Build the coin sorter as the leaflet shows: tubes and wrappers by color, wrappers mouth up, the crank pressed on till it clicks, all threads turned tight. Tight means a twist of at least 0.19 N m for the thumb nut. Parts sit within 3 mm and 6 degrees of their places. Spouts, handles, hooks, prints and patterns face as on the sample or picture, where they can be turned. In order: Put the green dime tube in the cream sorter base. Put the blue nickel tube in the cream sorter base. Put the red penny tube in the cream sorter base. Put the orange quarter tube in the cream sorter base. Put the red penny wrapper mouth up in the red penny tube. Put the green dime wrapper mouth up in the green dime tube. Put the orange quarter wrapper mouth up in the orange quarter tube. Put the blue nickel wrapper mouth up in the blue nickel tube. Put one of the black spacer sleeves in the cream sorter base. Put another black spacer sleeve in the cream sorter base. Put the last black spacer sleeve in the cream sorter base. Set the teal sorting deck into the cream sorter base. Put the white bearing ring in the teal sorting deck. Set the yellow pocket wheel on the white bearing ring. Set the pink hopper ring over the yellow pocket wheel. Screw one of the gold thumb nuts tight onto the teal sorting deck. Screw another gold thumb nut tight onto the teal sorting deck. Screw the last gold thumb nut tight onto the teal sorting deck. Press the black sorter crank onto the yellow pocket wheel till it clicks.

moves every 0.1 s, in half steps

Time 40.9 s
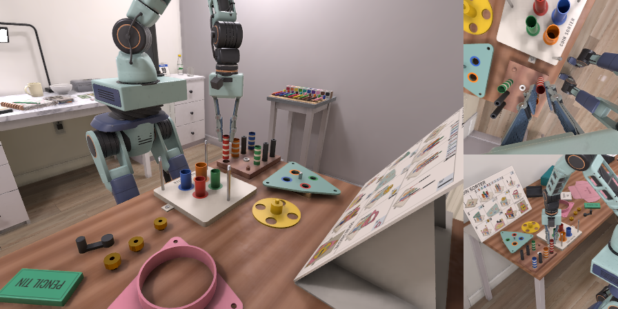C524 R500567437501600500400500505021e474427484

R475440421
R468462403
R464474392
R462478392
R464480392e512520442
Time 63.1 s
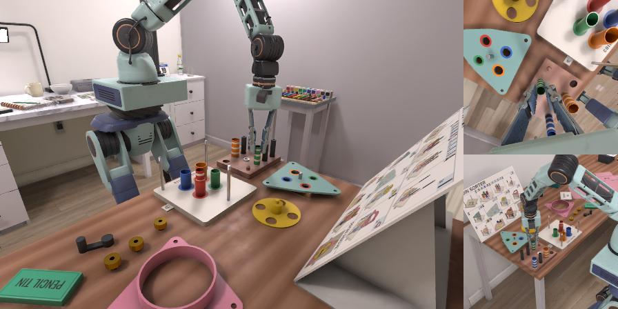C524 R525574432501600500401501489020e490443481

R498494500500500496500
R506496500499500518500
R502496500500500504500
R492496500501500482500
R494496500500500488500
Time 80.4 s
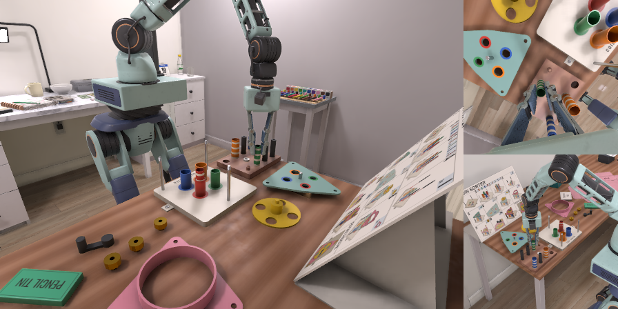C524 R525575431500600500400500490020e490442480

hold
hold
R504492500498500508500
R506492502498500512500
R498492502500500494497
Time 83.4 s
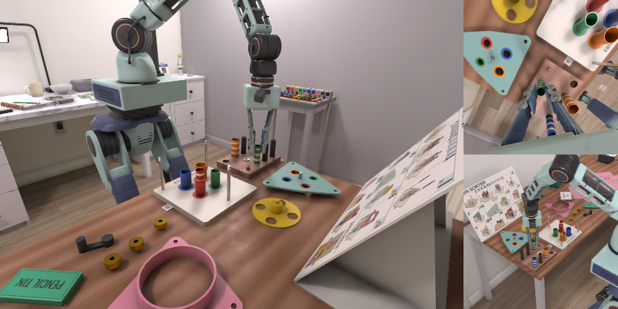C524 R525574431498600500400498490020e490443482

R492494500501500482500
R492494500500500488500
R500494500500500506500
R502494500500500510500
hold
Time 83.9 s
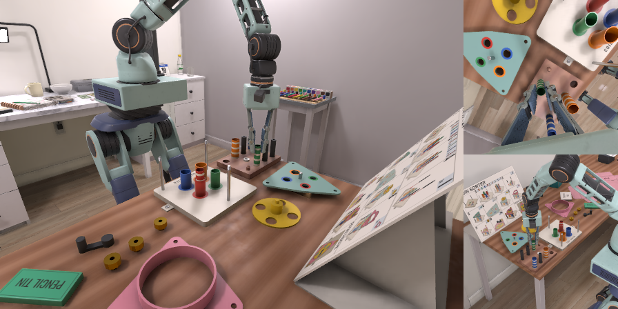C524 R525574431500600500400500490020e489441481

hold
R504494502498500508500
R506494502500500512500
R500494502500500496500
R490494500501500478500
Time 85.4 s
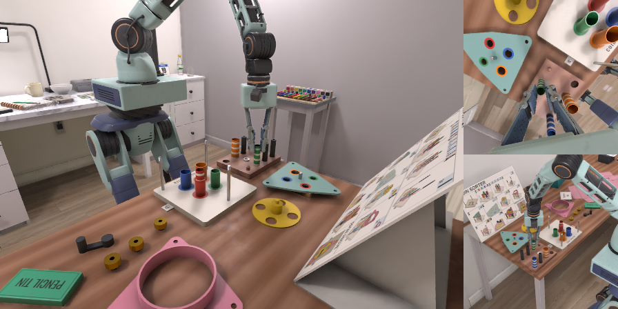C524 R525573431505600500401505490020e487439479

hold
R502494500500500504500
hold
hold
R504494500500500508500
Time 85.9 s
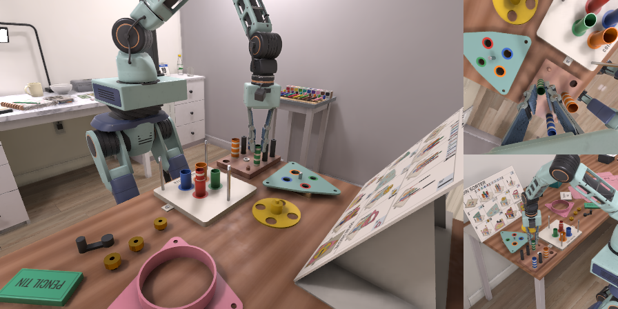C524 R525573431500600499400500490019e489441481

R506494502500500512500
R498494502500500494500
R490494500501500478500
R496496500500500496500
R508496502499500518500
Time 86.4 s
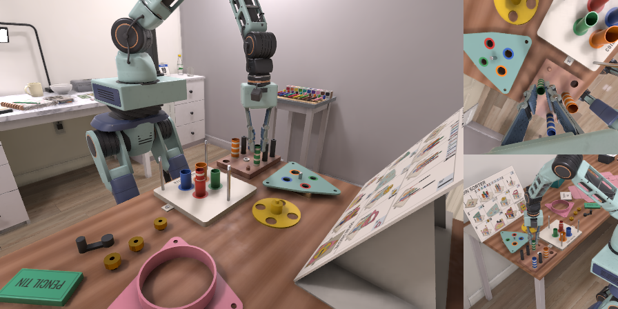C524 R525573431503600500400503490020e487440480

R502494502500498506500
R492496500501498484500
R496496500500500494500
R508496502499500516500
R502494502500500506500
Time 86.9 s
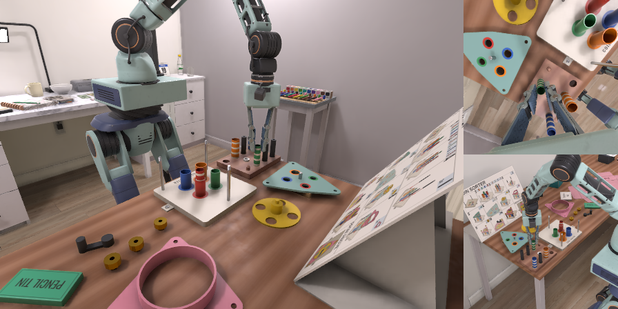C524 R525572431498600500401498490020e489442482

R490494500501500484500
R492494500500500488500
R500494500500500506500
hold
hold
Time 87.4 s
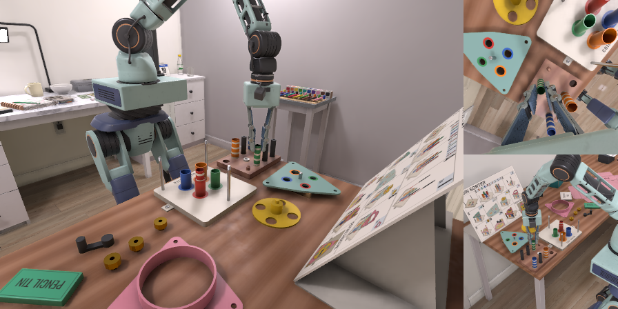C524 R525572431500600500400500490019e488440481

hold
R500498500
R500500500500500500506
Re504504508
hold
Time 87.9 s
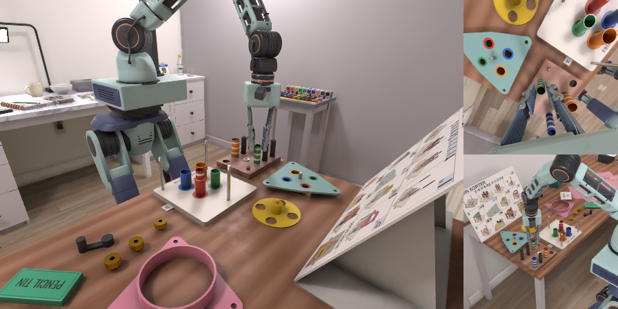C524 R525572431500600500400500490026e488441481

hold
R498502500
R500514500
R500524500
R500520500
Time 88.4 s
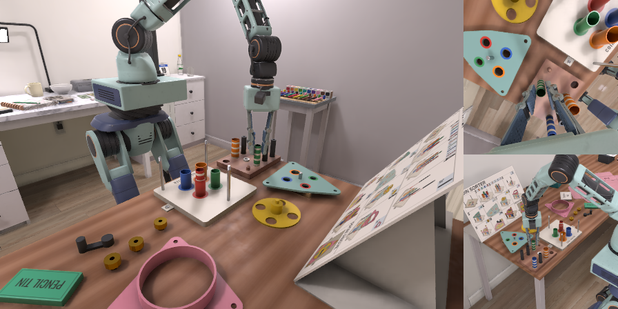C524 R525575431500600500401500490026e490442481

hold
hold
R500498500500500500492
hold
hold
hold
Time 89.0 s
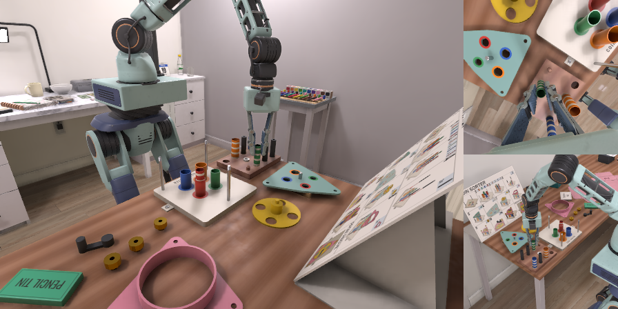C524 R525576431500600500400500490020e490443481

hold
R498496500
R500492500
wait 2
R502492500498500508500
R506492500500500512500
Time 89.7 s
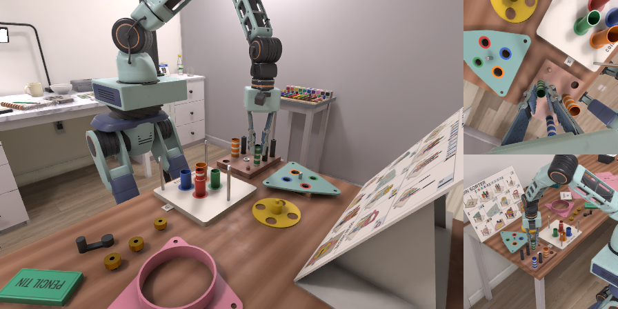C524 R525575431498600499400498490020e491444482

R498492500500500494497
R490492500501500478500
R496492500500500496500
R506494500499500518500
R502494500500500506500
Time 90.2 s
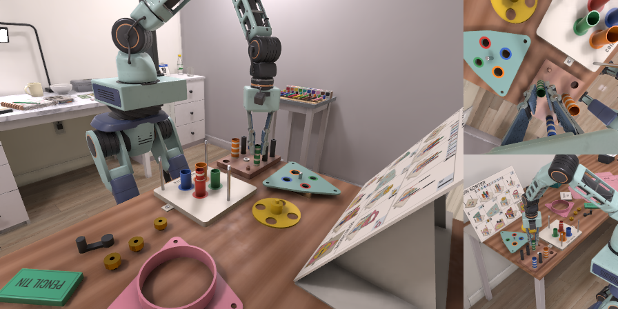C524 R525575431498600499400498490020e491444482

R492494500501500484500
R498494500500500494500
R506494500499500516500
R502494500500500506500
R492494500501500482500
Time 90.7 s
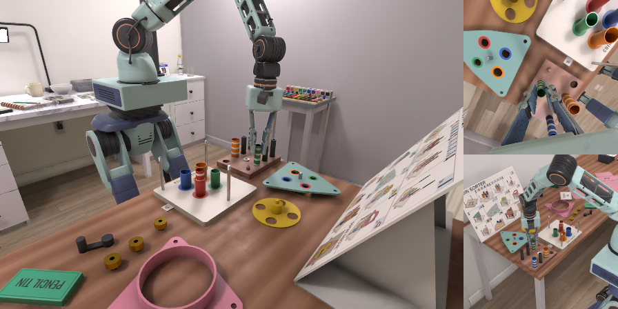C524 R526575431498600499400498490020e490443481

R492494500500500488500
R500494500500500506500
R502494500500500510500
hold
hold
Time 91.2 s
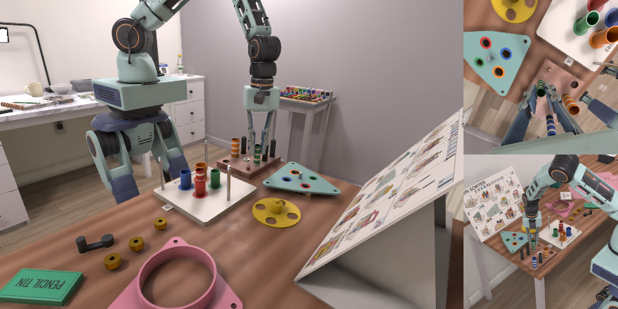C524 R525575431500600500400500490019e489442480

R504494500498500508500
R506494500498500512500
R498494500500500496500
R490494500503500480500
R496494500500500494500
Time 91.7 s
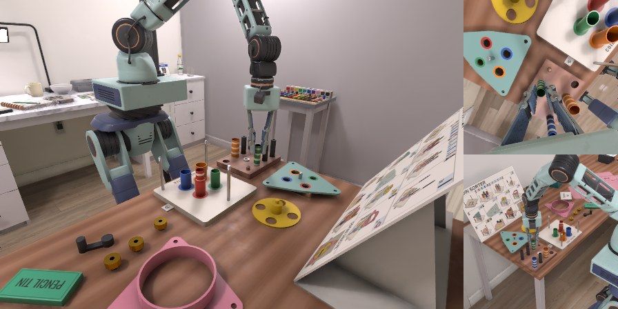C524 R525575431503600500400503491020e488441479

R506494500499500516500
R502494502500498506500
R492494500501500484500
R496494500500500496500
R506494500499500516500
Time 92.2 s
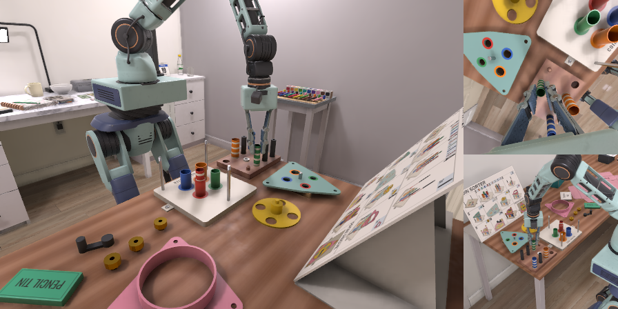C524 R525574431502600500400502490020e488441479

R502494502500500504500
R492494500501500482500
R492494500500500488500
R500494500498500506500
R502494500498500510500
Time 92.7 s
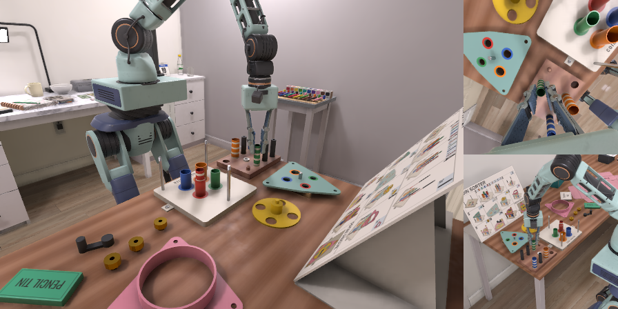C524 R525574431503600500401503490020e488441480

hold
hold
R504494500500500508500
R506494500500500512500
R498494500500500496500
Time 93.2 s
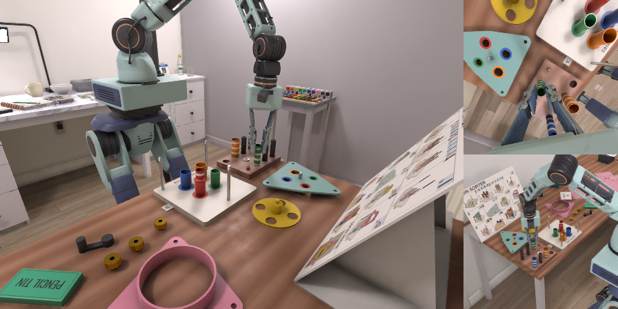C524 R526574431495600499401495490020e491444482

R490494500501500478500
R496494500500500494500
R506494500499500518500
R502494502500500506500e507510514
R492494500501500484500e475474485
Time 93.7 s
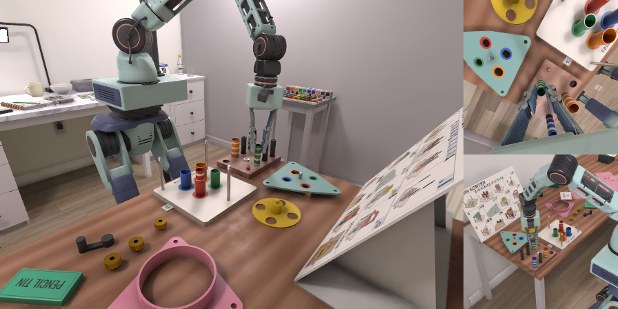C524 R526574431498600499400498491020e490442482

R496494500500500494500e492492498
R506496500499500516500
R502496502500498506500
R492494500501498484500
R492494500500500488500
